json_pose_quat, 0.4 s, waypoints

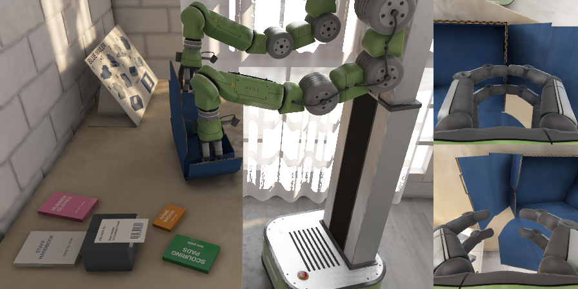R 533 -153 156, 19 17 -97, -4 99 17, 44, tips 18 -31 131, 18 29 131, -18 29 131, -18 -29 131. L 518 132 63, 1 0 -100, -1 100 0, 0, tips 19 10 129, 18 -3 127, -18 -6 127, -18 6 127. Base. Camera 698 1085 754, -17 -82 -55, -98 22 -2
{"right": {"position": [0.533, -0.153, 0.156], "rotation": [0.095, -0.012, 0.992, 0.084], "gripper": 0.044, "thumb": [0.018, -0.031, 0.131], "index": [0.018, 0.029, 0.131], "middle": [-0.018, 0.029, 0.131], "ring": [-0.018, -0.029, 0.131]}, "left": {"position": [0.518, 0.132, 0.063], "rotation": [0.005, -0.003, 1.000, 0.000], "gripper": 0.000, "thumb": [0.019, 0.010, 0.129], "index": [0.018, -0.003, 0.127], "middle": [-0.018, -0.006, 0.127], "ring": [-0.018, 0.006, 0.127]}, "base": [0.000, 0.000, 0.000]}

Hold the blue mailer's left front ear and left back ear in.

{"right": {"position": [0.532, -0.261, 0.152], "rotation": [0.067, -0.014, 0.990, 0.120], "gripper": 0.049, "thumb": [0.018, -0.032, 0.131], "index": [0.018, 0.032, 0.131], "middle": [-0.018, 0.033, 0.130], "ring": [-0.018, -0.032, 0.131]}, "left": {"position": [0.516, 0.132, 0.053], "rotation": [0.000, -0.002, 1.000, 0.001], "thumb": [0.019, 0.009, 0.129], "index": [0.018, -0.003, 0.129], "middle": [-0.018, -0.007, 0.129], "ring": [-0.018, 0.007, 0.129]}}
